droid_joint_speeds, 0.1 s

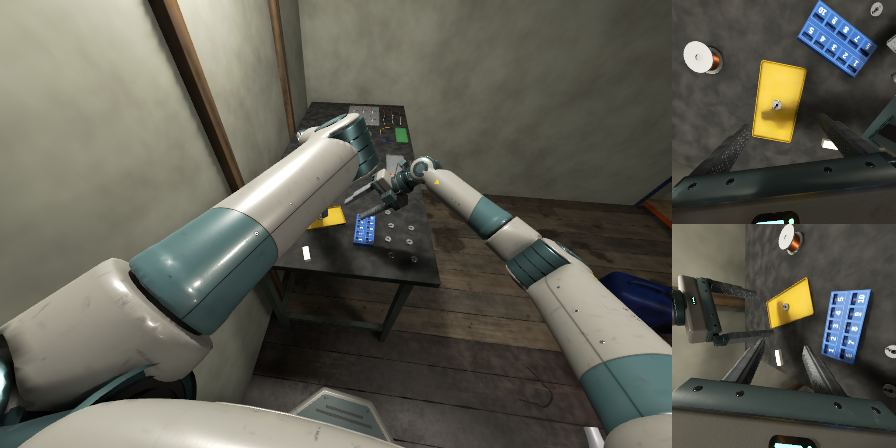R joints 64 16 -63 72 -89 65 -137, 705 85 162, 0 71 -71, 0 -71 -71, 70. L joints 95 -24 121 66 73 65 99, 751 247 112, 1 0 -100, -71 -71 -1, 126. Torso joints 823. Camera 135 18 698, 66 16 -73, 23 -97 0

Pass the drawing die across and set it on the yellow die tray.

[0.00, 0.00, 0.00, 0.00, 0.00, 0.00, 0.00, 0.45, 0.08, 0.02, 0.13, 0.05, -0.09, -0.07, 0.00, 0.00, -0.004]
